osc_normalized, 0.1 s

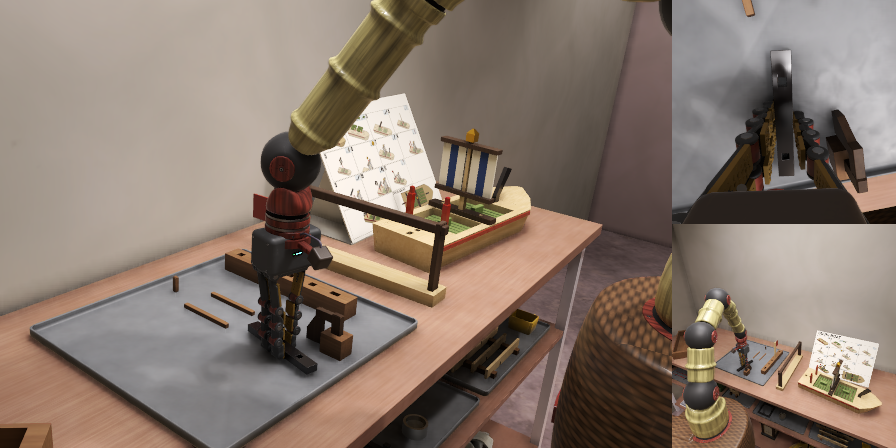R 595 141 30, 0 -1 -100, -36 -93 1, 19. Camera 133 919 562, 42 -84 -35, -88 -47 8

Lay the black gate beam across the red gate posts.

[-0.002, -0.001, 0.031, 0.000, 0.000, 0.000, 1.00]
